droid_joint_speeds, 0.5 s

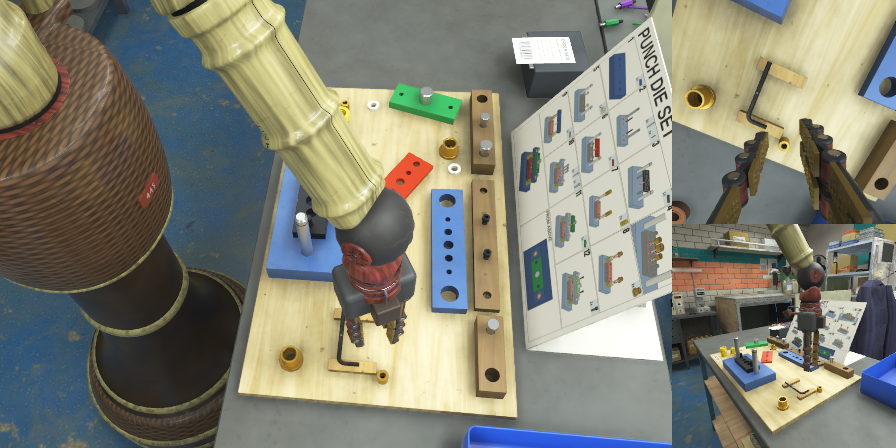R joints 14 38 27 83 1 32 39, 630 -147 977, -1 1 -100, 80 59 0, 34. Torso joints 425. Base. Camera 713 -472 1774, -19 51 -84, 96 28 -5

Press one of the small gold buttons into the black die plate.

[0.08, 0.26, -0.03, -0.24, 0.01, 0.02, -0.19, 0.74, 0.000, 0.000, 0.000, 0.000]
